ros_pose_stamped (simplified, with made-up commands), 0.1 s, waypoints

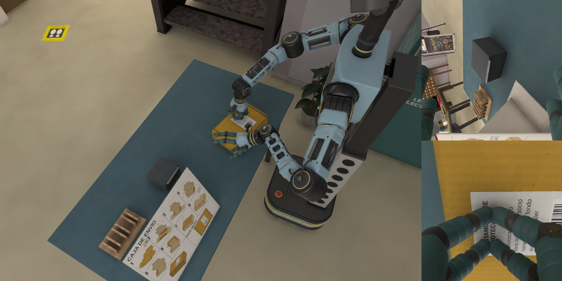R 474 72 876, 3 -1 -100, -96 28 -4, 0, tips 19 -5 129, 19 6 129, -19 4 129, -19 -8 129. L 440 338 989, 79 25 -56, -56 -9 -82, 112, tips 18 66 131, 19 -66 131, -19 -66 131, -19 66 131. Base. Camera 174 980 2121, 25 -48 -84, -91 -41 -4
right_pose: {position: {x: 0.4741, y: 0.0723, z: 0.8763}, orientation: {x: -0.601, y: 0.799, z: -0.013, w: 0.012}}
right_gripper: {position: 0.0000}
right_thumb: {thumb_x: 0.0187, thumb_y: -0.0046, thumb_z: 0.1294}
right_index: {index_x: 0.0186, index_y: 0.0064, index_z: 0.1293}
right_middle: {middle_x: -0.0186, middle_y: 0.0039, middle_z: 0.1294}
right_ring: {ring_x: -0.0186, ring_y: -0.0077, ring_z: 0.1295}
left_pose: {position: {x: 0.4399, y: 0.3379, z: 0.9892}, orientation: {x: -0.691, y: 0.551, z: -0.263, w: 0.387}}
left_gripper: {position: 0.1117}
left_thumb: {thumb_x: 0.0181, thumb_y: 0.0664, thumb_z: 0.1312}
left_index: {index_x: 0.0186, index_y: -0.0662, index_z: 0.1311}
left_middle: {middle_x: -0.0186, middle_y: -0.0657, middle_z: 0.1312}
left_ring: {ring_x: -0.0186, ring_y: 0.0658, ring_z: 0.1309}
base: {forward: 0.0000, left: 0.0000, turn_left: 0.000}

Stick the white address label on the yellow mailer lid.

right_pose: {position: {x: 0.4747, y: 0.0721, z: 0.8722}, orientation: {x: -0.603, y: 0.797, z: -0.013, w: 0.012}}
right_gripper: {position: 0.0002}
right_thumb: {thumb_x: 0.0187, thumb_y: 0.0214, thumb_z: 0.1114}
right_index: {index_x: 0.0186, index_y: -0.0306, index_z: 0.0993}
right_middle: {middle_x: -0.0186, middle_y: -0.0321, middle_z: 0.0984}
right_ring: {ring_x: -0.0186, ring_y: 0.0298, ring_z: 0.0998}
left_pose: {position: {x: 0.4410, y: 0.3380, z: 0.9883}, orientation: {x: -0.688, y: 0.556, z: -0.260, w: 0.387}}
left_thumb: {thumb_x: 0.0181, thumb_y: 0.0662, thumb_z: 0.1313}
left_index: {index_x: 0.0186, index_y: -0.0662, index_z: 0.1312}
left_middle: {middle_x: -0.0186, middle_y: -0.0664, middle_z: 0.1312}
base: {forward: 0.0001, left: 0.0001, turn_left: 0.000}
